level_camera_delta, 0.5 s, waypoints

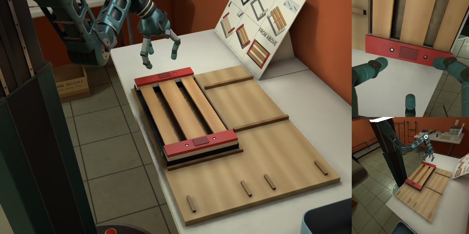R -104 661 1223, 2 100 5, -100 2 2, 82, tips 0 -50 152, 43 25 153, -42 24 153. Base. Camera 1590, -4 59 80, 100 7 0

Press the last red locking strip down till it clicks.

R477424453538500482528t500486500i512507499m487507499 B500500500
